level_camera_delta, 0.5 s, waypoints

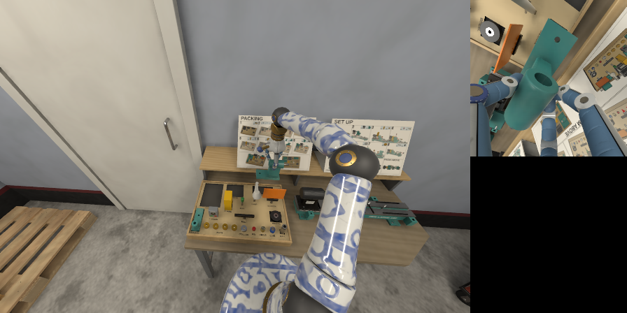R 192 553 573, 3 100 -1, 6 0 100, 20, tips 0 -42 146, 4 4 146, -5 4 146. Base. Head 4 42. Camera 813, 0 67 74, 100 0 0

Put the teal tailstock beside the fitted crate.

R489604508500500500516t500534488i464479463m535479465 B500500500
